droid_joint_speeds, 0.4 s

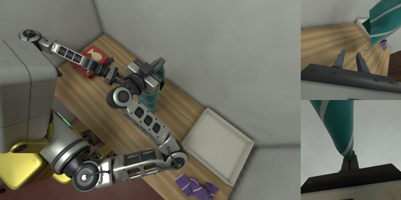R joints 91 41 -51 127 -145 98 -117, 489 -160 1246, 98 0 -18, 0 100 4, 2. L joints 85 49 -102 118 -122 16 45, 448 6 930, 38 -80 -46, -77 -55 32, 34. Torso joints 359. Base. Camera 216 -298 1653, 31 17 -94, 64 -77 8

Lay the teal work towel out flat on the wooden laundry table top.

[0.00, 0.00, 0.00, 0.00, 0.00, 0.00, 0.00, 0.97, 0.20, -0.11, -0.48, -0.25, 0.08, -0.70, -0.49, 0.66, 0.000, 0.000, 0.000, 0.000]
